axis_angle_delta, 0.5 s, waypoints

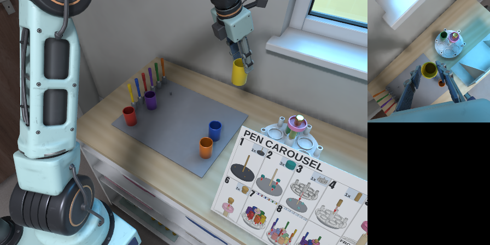R 630 -81 349, 31 -17 -94, -47 -88 0, 47. Base. Camera -7 -331 822, 53 40 -74, 57 -82 -4

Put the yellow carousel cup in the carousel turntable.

position: 2.1 -12.0 2.7; rotation: -0.03 0.01 -1.00 9.8; gripper: 4.3
